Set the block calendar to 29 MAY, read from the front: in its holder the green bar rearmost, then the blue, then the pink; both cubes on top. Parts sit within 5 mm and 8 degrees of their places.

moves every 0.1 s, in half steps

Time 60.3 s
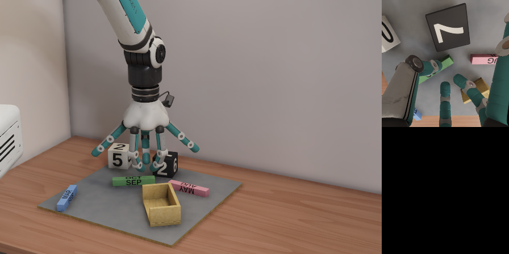C520 R472640573500600500512500401028t500478646i613464629m513518646r487518646l387463629e441505508

R500498498
R500502498
R500512498
R498524500
R498532500
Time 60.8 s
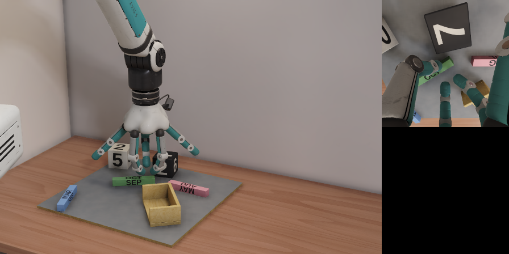C520 R472643573500600500512500401028t500478646i613464629m513518646r487518646l387463629e441507508

R498532500
R500524498
R500516498
R500506498502500500500
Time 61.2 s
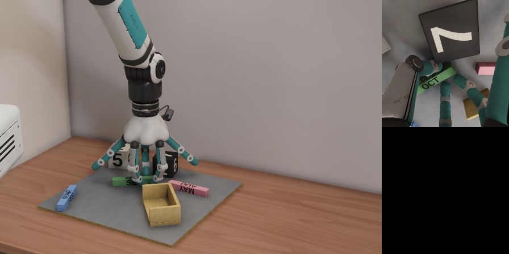C520 R472648574500600500512500401028t500478646i613464629m513518646r487518646l387463629e442512510

hold
hold
hold
Rt500503500m499498500r501498500
Rt500507500m496495500r504495500
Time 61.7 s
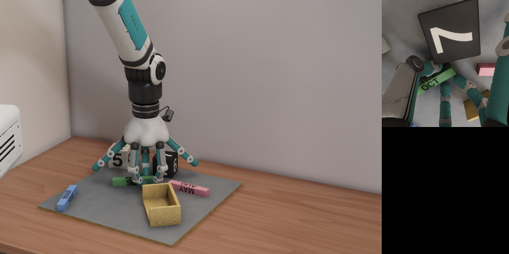C520 R472649573500600500512500401027t500478646i613464629m513517646r487517646l387463629e442512510

Rt500510500m494493500r506493500
Rt500501500m499499500r501499500
Rt500504497i498500501m498497498r502497498l502500501
Rt500508495i495501504m496494496r504494496l505501504
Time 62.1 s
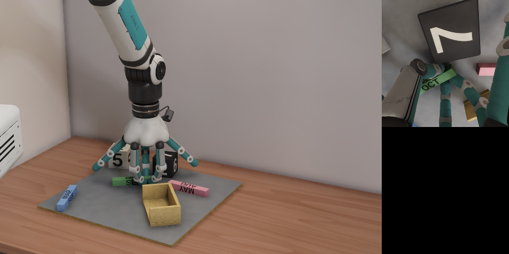C520 R472649573500600500512500401016t500484646i611464630m510514646r491513646l389464630e442511510

Rt500510494i494502505m495493495r505493495l506502505
Ri494502505m496493496l506502505
Ri494502505l506502505
Ri494502505r503494497l506502505
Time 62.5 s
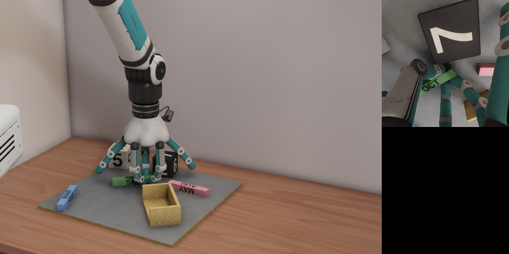C520 R472649573500600500512500401014t500485645i605466636m509513645r492513645l395466636e442512510

Rt500508496i494502504l506502504
Ri494502504l506502504
Ri494502504l506502504
Ri502499498l498499498
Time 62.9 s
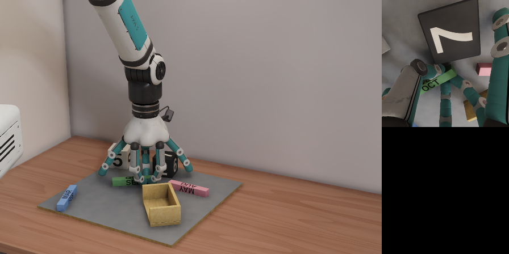C520 R472649573500600500512500401014t500485645i598468641m509513645r492513645l402468641e442512510

Ri502499498l497499498
Rl497499498
Ri504499497l497499497
Ri505499496
Ri505499496l497499498
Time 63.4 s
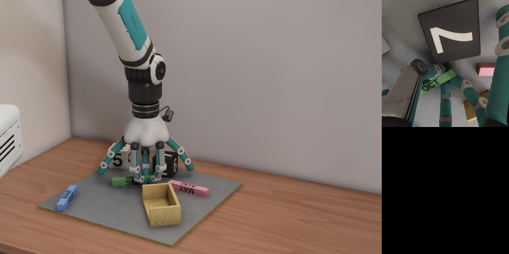C520 R472649573500600500512500401014t500485645i603467637m509513645r492513645l398467637e442512510

Ri505498496l495498496
hold
hold
hold
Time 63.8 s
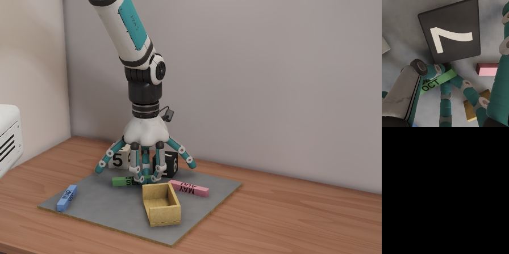C520 R472649573500600500512500401014t500485645i607465633m509513645r492513645l394465634e442512510

R499480494500488500500
R500458490500474500500
R500436484500452500500
R499430477502434502500
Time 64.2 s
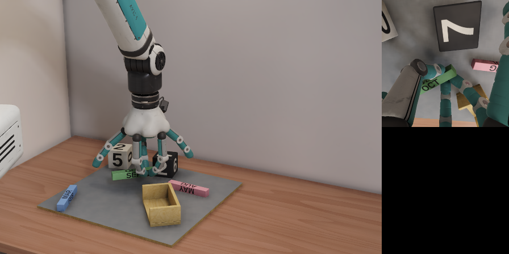C520 R472641572500600500532500405014t500485645i607465633m509513645r492513645l393465633e441505507

R497450475502426502500
R498476473500424500500
R500492473500424500500
R500496473500424502500
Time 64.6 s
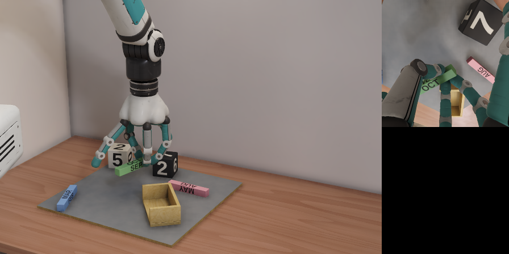C520 R471635567499600501572501431014t500485645i607465633m509513645r492513645l393465633e441497503

R500498473500424502500
R500500473500424502500
R498500473500424502500
R497498475500422502500
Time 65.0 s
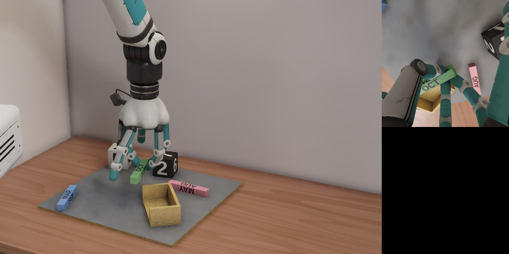C520 R471635561498600500599502488014t500485645i607465633m509513645r492513645l393465633e441495501

R497498475500422500500
R499498475500424500500
R500498473500424502500
R500498473500422502500
